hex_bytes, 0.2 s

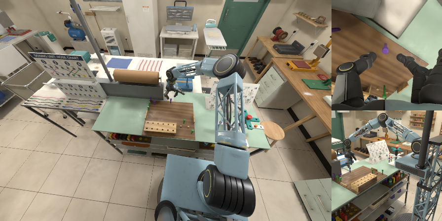R 59 836 782, 1 100 -1, 91 -1 41, 52, tips 0 -39 176, 30 125 157, 0 37 178, -30 125 157. Base. Camera 1848, 0 81 59, 100 0 0

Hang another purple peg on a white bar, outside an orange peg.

8107F68068007FE809A72800800800800800800800800800800800800800800800
